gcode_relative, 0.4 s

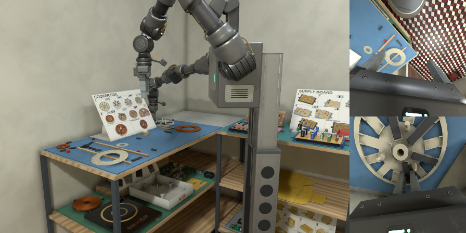R 477 -722 865, 0 0 -100, 14 99 0, 13. L 441 115 1170, 0 0 -100, 0 100 0, 110. Base. Camera 303 1316 1312, 1 -98 -20, -100 -1 -1

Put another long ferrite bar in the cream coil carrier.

T1 G91 G1 X0.2 Y0.3 Z-0.9 A0.0 B0.0 C0.0 S28.0
